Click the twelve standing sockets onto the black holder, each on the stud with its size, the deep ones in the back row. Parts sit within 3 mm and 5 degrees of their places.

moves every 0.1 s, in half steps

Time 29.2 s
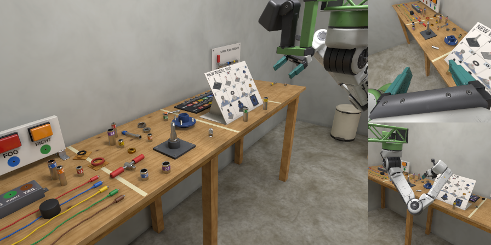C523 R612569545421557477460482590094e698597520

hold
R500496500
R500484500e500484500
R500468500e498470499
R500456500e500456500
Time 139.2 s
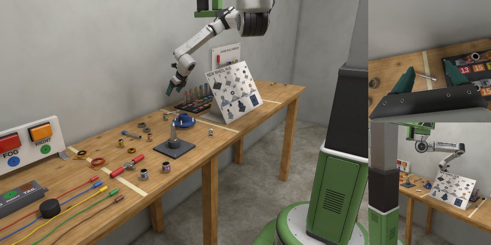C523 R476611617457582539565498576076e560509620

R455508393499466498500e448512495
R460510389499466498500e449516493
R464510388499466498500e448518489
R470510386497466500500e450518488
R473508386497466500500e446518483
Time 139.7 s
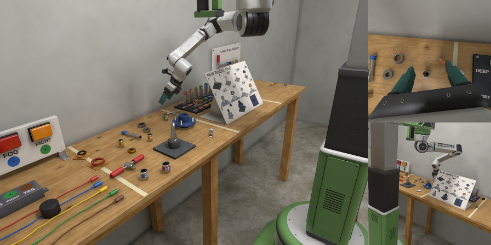C523 R466613588448582524539498592076e546514617

R477510385499468498500e442520482
R480510385499468498500e439518479
R482508384500468500500e435518474
R484510384500468500500e435520471
R486510383499466498500e434518467
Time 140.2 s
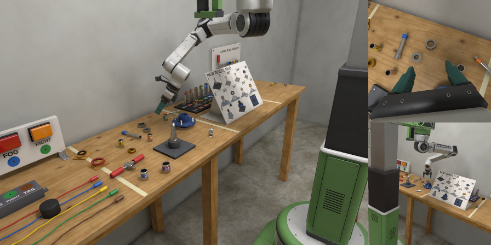C523 R461616561445583509514498599076e530519611

R484508384499466498500e433516463
R486508383499468498500e432518458
R484510384499468498500e433520453
R485516388497468500500e434518448
R487524400497470500500
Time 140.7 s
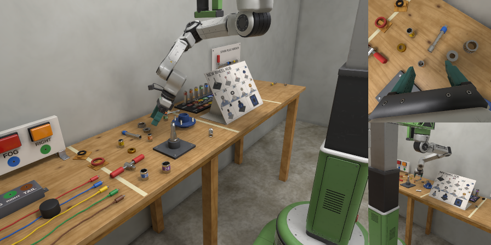C523 R457619528446583490481500598076e512524599

R493534434500480500500
R498538470500492500500
R501526492
hold
hold
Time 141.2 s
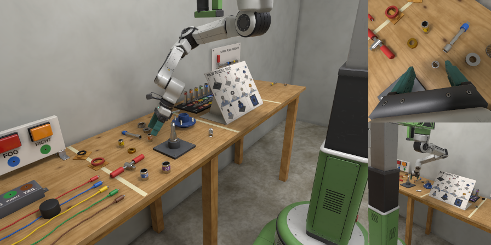C523 R456626519447584485472500596076e507530594

hold
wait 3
R491504505502502490460
R481510509506504482500
R475516511507506475500e452460460
R477522510506508474500e451466452
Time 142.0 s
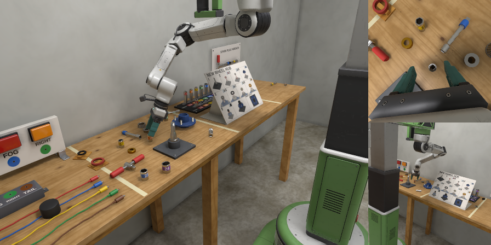C523 R452629521458590490476500597066e501525589

R480532507504506480500
R487544503502502490500
R496544501
R498536501
R500520500500500500500
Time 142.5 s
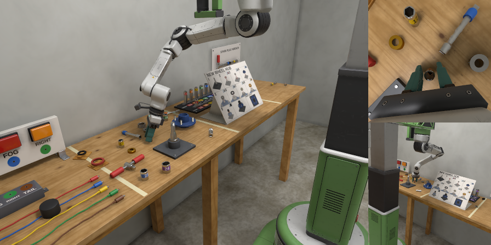C523 R450639521464593492477500597036e497528583

hold
hold
R501500502500500500464
hold
hold
hold
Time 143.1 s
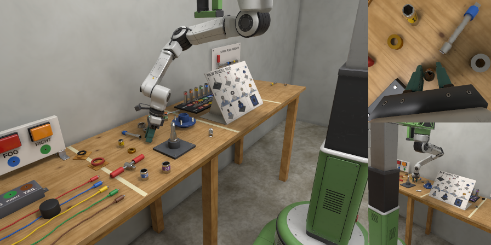C523 R450639522465593492477500597029e497529583

hold
hold
hold
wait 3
R500472500500502500500
R500442500e498454510
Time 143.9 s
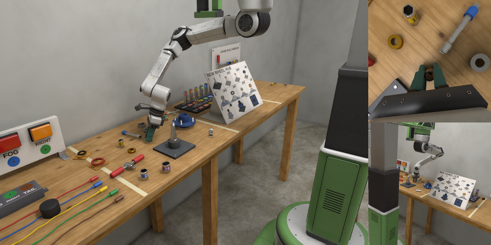C523 R450639522465593492477500597022e497528583

R501412504500502500500e500428516
R505400512500504500500
R513406536500514500500
R520428562502522499500
R528456587500528500500
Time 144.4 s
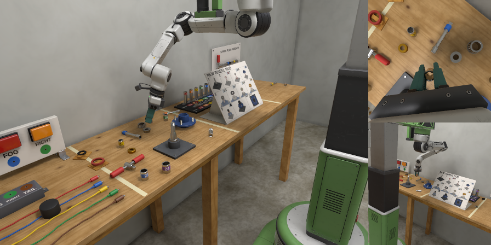C523 R452615529464593495487500599022e502511591

R532480602500532500500e558474555
R536494609500534500500e566480554
R536500609500532500500e569488552
R539502609500532500500e573488551
R537496610500532500500e569482543
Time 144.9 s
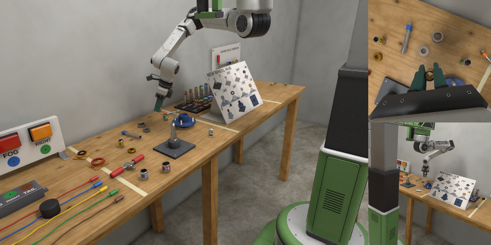C523 R461612557464593506516500599022e520505605

R542500607500534500500
R545502607502534499500
R550500604502534499500e571488531
R552498603500532500500e573484527
R557498599500534500500e578486526
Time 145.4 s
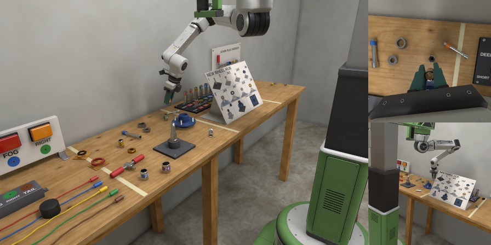C523 R473613584467593516545500589022e539502615

R559498599500534500500e576490521
R565500597500534500500e573486517
R568500594500534500500
R571498592500534500500
R574500589502534499500e569490506
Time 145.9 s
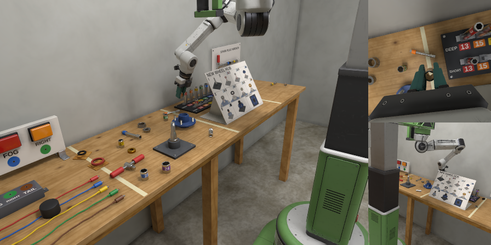C523 R488613607473593524568500574022e559499619

R577500586502534499500e582502506
R578498584500534500500e590512504
R579498585500534500500
R579502582500534500500
R575510581500536500500
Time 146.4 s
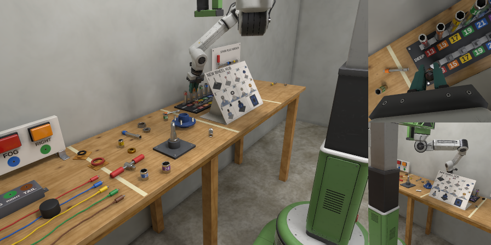C523 R510613632483593532588500547022e579500619

R570520572500534500500e556526494
R551544553502524499500e544556496
R534564534
R514566517
R504552505501500502500
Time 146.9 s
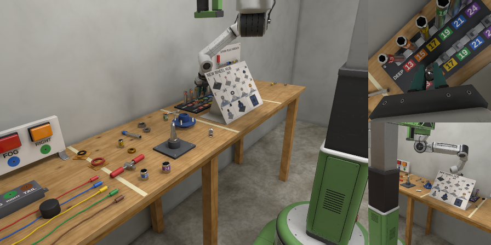C523 R522625644489593535595499531022e588513619

R499528498
hold
R500500500
hold
hold
R500506500
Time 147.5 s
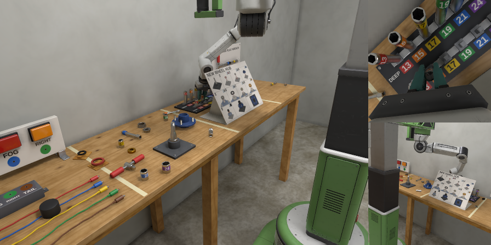C523 R522629644489593535595500530022e588516619

R500514500e507526496
R499520498e512532495
R502520499e513534494
R500520497
R500524497
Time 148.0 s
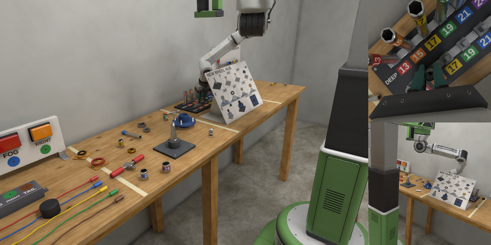C523 R522633644489593536595500530022e590522618

R500526497497500500500
R500530497
R500530497
hold
hold
R500510497500500500510
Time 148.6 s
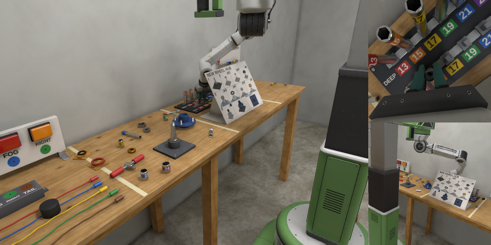C523 R522634644489593535595500530022e589523618

R500502497500500500509
R500500497
hold
hold
hold
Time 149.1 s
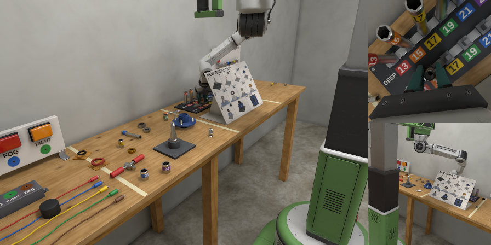C523 R522634644489593535595500530031e590524617

hold
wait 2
R500472494
R502442490
R500412482
R494406471500498500540e510426502
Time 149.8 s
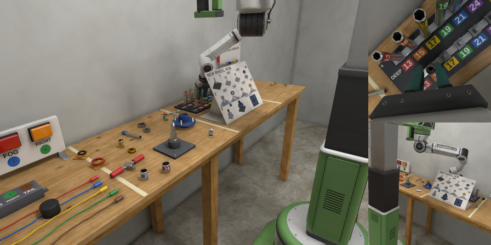C523 R523626643489593535595500530031e592516618

R464426452500492500540
R435458434501484502540
R416486424503480503540
R415498426504478505540
R412504423504478505500e428520512
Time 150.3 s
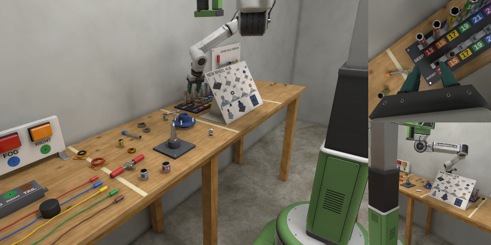C523 R507613626482592535590501543054e583511619

R412504423503480503500e421524507
R411504421503480503500e419526504
R414504421503480503500e415522499
R415504420504478505500
R415504420504478505500
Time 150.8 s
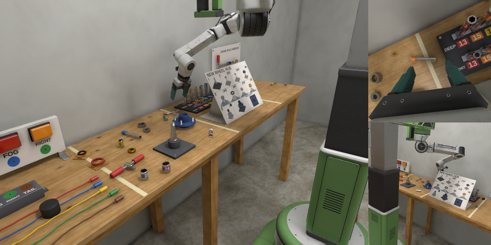C523 R484614606473590533581502559076e561517620

R418504417503480503500
R421504415503480503500e412522481
R423504414504478505500e412522475
R424504409502478506500e413520470
R427504407502480506500
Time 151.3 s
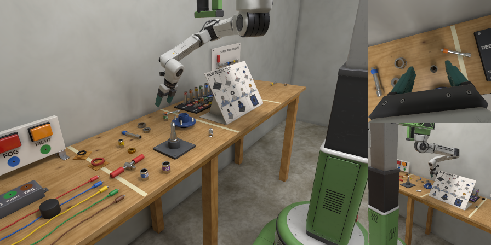C523 R465616586465589530569503572076e538523614

R430504407504480505500
R432504406503478503500
R433502404503478503500e421518452
R438504400504480505500e420512447
R439502399504480505500
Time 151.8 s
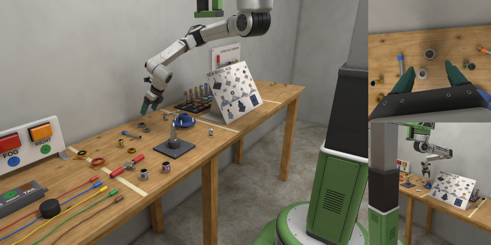C523 R447617561457587525554503584076e517529602

R442502399503478503500
R444504398503478503500
R445504397502480506500
R445502397502480506500e440508430
R445504397504480505500
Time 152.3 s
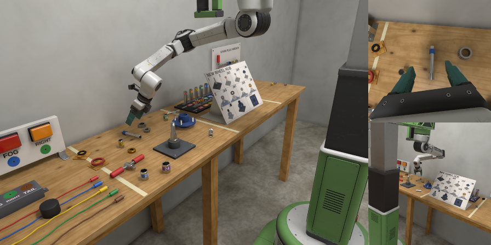C523 R430618531449584518536502593076e500533585

R445504397504478505500
R449510398503478503500
R453518409501480504500
R469530437501488504500
R486538472
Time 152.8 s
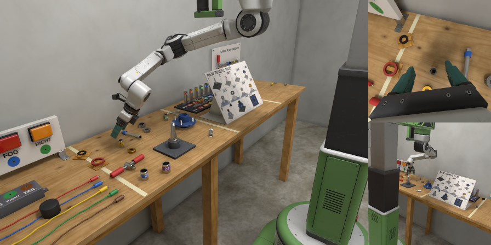C523 R418622508444582511520500598076e489537565

R498528494500498500500
hold
hold
hold
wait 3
R498506504500496497462
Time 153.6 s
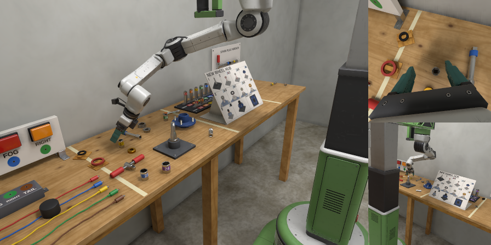C523 R418626507444582511519500598076e489540564

R497514508499488496500e501494507
R496524514498482491500e504498510
R495530515500478487500
R498538510498478489500
R501540504499482493500
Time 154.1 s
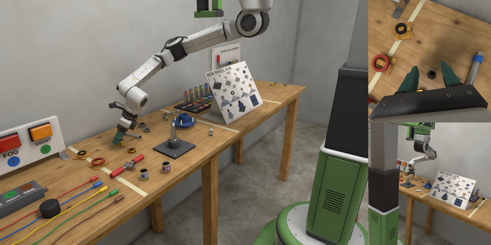C523 R416633510450586502504500600052e490540565

R501536502499490496500
R502524499500494497500
R500512500
R500504500
hold
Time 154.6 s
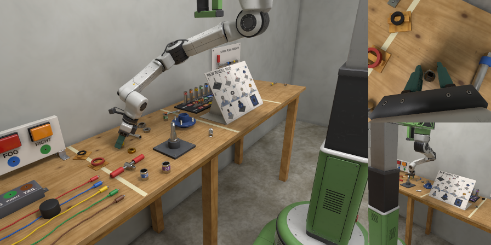C523 R417638510452587499498500600038e491543564

R502500499500502500462
hold
R502500499500500500500
hold
hold
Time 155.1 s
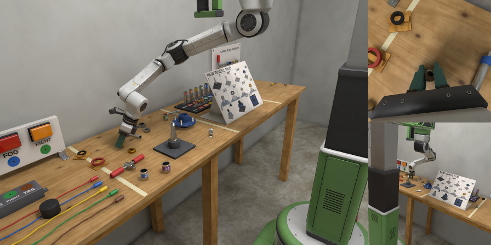C523 R417639510451587499498500600023e491543564

hold
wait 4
R500470500
R501440502500502500500
R501408507500504500500
R507398515500506500500
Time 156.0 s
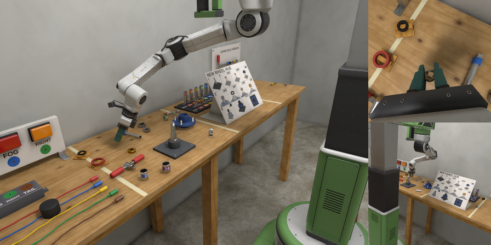C523 R417628510451587500500500600023e490537568

R520404538500514500500e510434552
R535428565500524500500e523446560
R547460589500530500500e536466566
R554484602500532500500e546482569
R557496606502532499500
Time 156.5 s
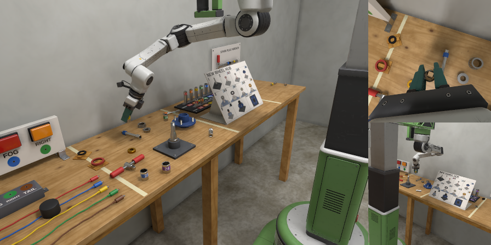C523 R426612528452587510520500598023e497526584

R556498605500532497500
R556500605499532498500
R557500606500532500500
R559500605500530500500e563490554
R559500602500530500500e562484550
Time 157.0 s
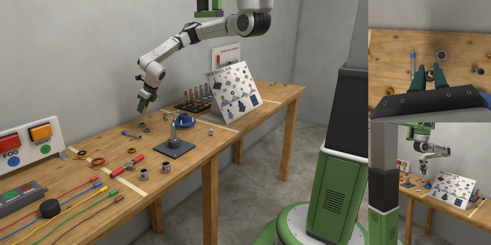C523 R441612555457588522547501588023e513524600

R562498602502532499500e569490549
R565500600502532499500e570494545
R567500598500532500500e572492541
R569500599500532500500e575490538
R571498597500532500500e578488535
